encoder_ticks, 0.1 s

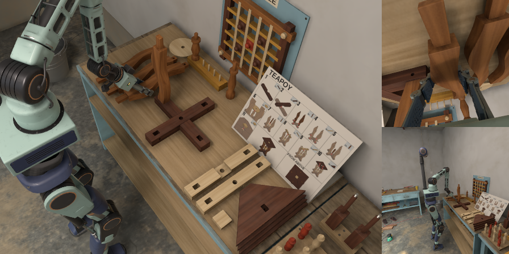R joints -30 61 -4 131 19 -47 11, 467 125 67, 61 0 -80, -1 100 -1, 54. Torso joints 438. Base. Camera -40 -829 1247, 37 46 -81, 79 -61 1
1712,2738,2003,3537,2262,1519,2171,54,438,0,0,2048

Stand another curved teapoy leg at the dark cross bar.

1700,2637,1977,3555,2232,1628,2110,45,438,0,0,2048
